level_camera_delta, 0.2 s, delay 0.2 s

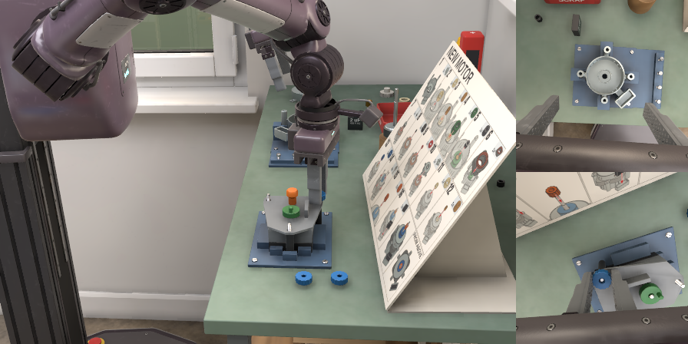R 77 504 971, 0 100 0, -33 0 -94, 24. L 35 426 1361, 29 95 -4, -14 0 -99, 110. Base. Camera 571, -2 43 90, 100 4 0

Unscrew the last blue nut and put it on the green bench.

R500500499500391500477 L500500500 B500500500
